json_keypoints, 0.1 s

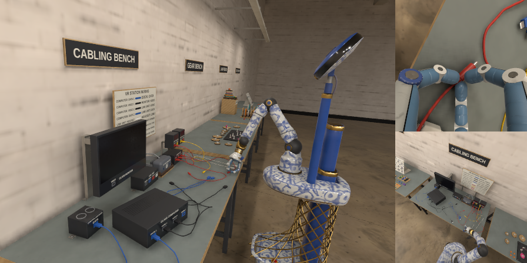R 461 69 7, 25 48 -84, 96 -2 27, 8, tips 0 -11 133, 12 7 133, -10 6 133. Base. Camera 207 1691 702, 29 -92 -24, -95 -31 6
{"arm": {"points": [431.8, 11.0, 107.4, 447.7, 69.1, 2.7, 475.0, 68.6, 10.4], "thumb": [0.0, -11.4, 133.3], "index": [11.9, 7.0, 132.8], "middle": [-9.9, 5.7, 132.9]}, "base": [0.0, 0.0, 0.000]}

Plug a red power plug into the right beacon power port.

{"arm": {"points": [432.6, 10.7, 105.8, 450.3, 68.9, 1.6, 474.3, 68.5, 8.4], "thumb": [0.0, -10.9, 132.2], "index": [12.0, 7.2, 132.8], "middle": [-6.6, 3.5, 132.8]}, "base": [-0.2, 0.2, 0.000]}
